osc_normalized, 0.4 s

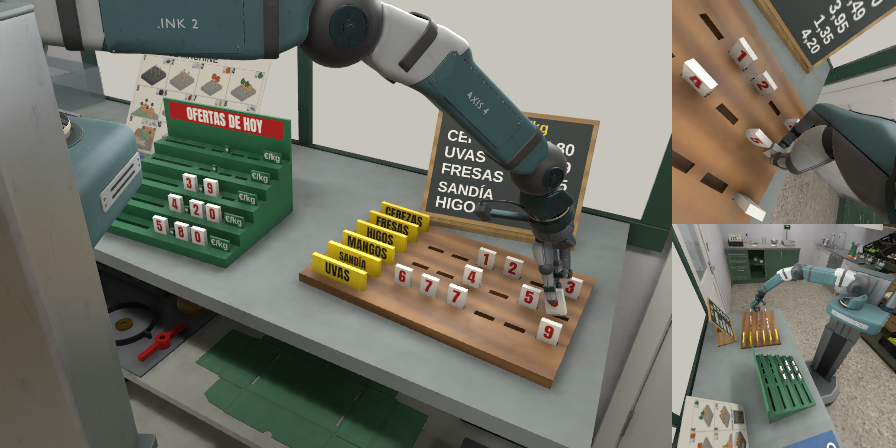R 243 -690 57, -40 -9 -91, 74 -63 -26, 0, tips 15 37 125, 16 58 126, 7 43 68. Base. Camera -441 -326 567, 87 -1 -49, 0 -100 2

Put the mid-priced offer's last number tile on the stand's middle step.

[0.048, 0.078, 0.280, -0.002, -0.006, 0.017, 1.00, 0.000, 0.000, 0.000, 0.000, 0.000, 0.000, 0.000, 0.004, -0.010, 0.000, 0.000, 0.000]
